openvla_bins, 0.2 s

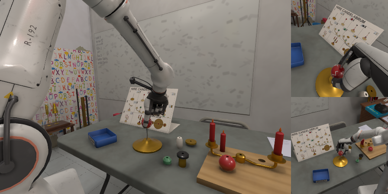R 7 126 752, -23 95 23, 17 -19 97, 28, tips 21 32 176, 21 98 178, 9 63 90, -14 59 80, -31 59 73. Base. Camera 378, -3 -99 -16

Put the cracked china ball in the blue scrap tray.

127 97 123 128 128 128 24 128 128 128 128 128 128 128 128 128 128 128 128 128 128 128 128 128 128
